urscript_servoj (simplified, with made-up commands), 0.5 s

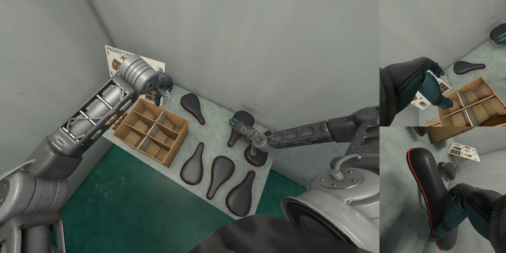R joints 16 80 -84 110 -42 -47 78, 334 -463 91, 32 -55 -77, 87 50 0, 96, tips 17 -13 123, 21 107 123, 4 111 123, -13 108 121. L joints 78 10 -77 86 60 -73 17, 550 -102 411, 6 19 -98, -59 80 12, 73, tips 15 -3 124, 24 -90 126, 6 -91 125, -10 -40 66. Torso joints 457. Base. Head -30 68. Camera 209 -29 896, 32 -19 -93, -50 -86 0
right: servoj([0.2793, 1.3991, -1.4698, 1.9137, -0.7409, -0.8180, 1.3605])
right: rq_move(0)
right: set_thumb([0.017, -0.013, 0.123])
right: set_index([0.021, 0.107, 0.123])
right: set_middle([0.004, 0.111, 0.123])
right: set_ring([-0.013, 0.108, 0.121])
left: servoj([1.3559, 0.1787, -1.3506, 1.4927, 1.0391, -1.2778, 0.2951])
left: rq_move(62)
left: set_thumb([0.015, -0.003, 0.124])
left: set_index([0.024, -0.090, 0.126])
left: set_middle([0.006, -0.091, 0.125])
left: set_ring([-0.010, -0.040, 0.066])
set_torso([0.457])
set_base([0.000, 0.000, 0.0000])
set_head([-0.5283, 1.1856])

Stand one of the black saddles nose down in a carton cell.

right: servoj([0.2804, 1.3505, -1.4659, 2.1490, -0.7575, -1.1998, 0.9735])
right: rq_move(12)
right: set_thumb([0.014, 0.031, 0.125])
right: set_index([0.020, 0.084, 0.128])
right: set_middle([0.004, 0.096, 0.125])
right: set_ring([-0.011, 0.099, 0.123])
left: servoj([1.4056, 0.0368, -1.2724, 1.4303, 1.1804, -1.4281, 0.4224])
left: rq_move(63)
left: set_index([0.024, -0.091, 0.126])
left: set_middle([0.006, -0.090, 0.126])
left: set_ring([-0.010, -0.040, 0.065])
set_base([0.000, 0.000, 0.0002])
set_head([-0.5309, 1.1856])
